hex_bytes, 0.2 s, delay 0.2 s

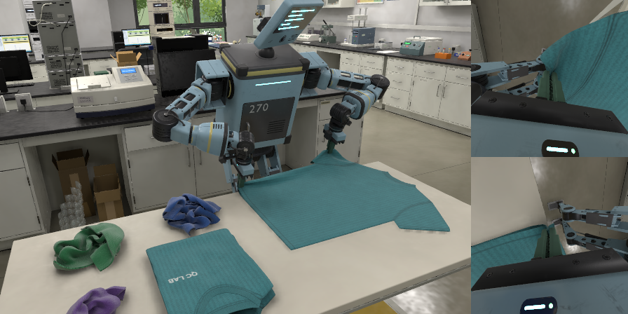R 2 676 1386, -11 96 27, -36 -29 89, 3. L 431 647 1663, -11 96 26, 36 28 -89, 3. Base. Camera 1516, -1 37 93, 100 3 0

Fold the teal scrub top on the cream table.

7FD7B07A07A9813807FCD8078D46DD8248047FEFF3800800800
